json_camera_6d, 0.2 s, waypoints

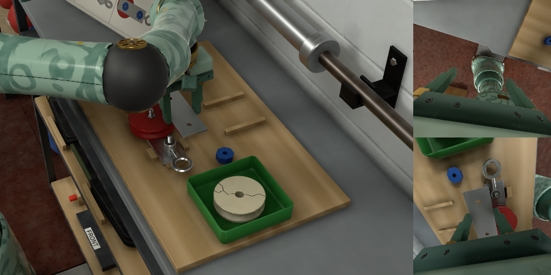R -47 -49 1289, 1 73 69, -89 32 -32, 50. L -389 -317 1401, -2 74 67, 50 58 -64, 110. Camera 909, 2 -74 -67
{"right": {"position": [-0.047, -0.049, 1.289], "rotation": [0.452, 0.609, -0.651, -0.892, 0.318, -0.321], "gripper": 0.050}, "left": {"position": [-0.389, -0.317, 1.401], "rotation": [0.864, -0.325, 0.383, 0.502, 0.585, -0.637], "gripper": 0.110}}

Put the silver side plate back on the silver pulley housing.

{"right": {"position": [-0.070, -0.041, 1.281], "rotation": [0.452, 0.610, -0.650, -0.892, 0.318, -0.321], "gripper": 0.039}, "left": {"position": [-0.389, -0.317, 1.401], "rotation": [0.864, -0.326, 0.382, 0.502, 0.584, -0.637], "gripper": 0.110}}
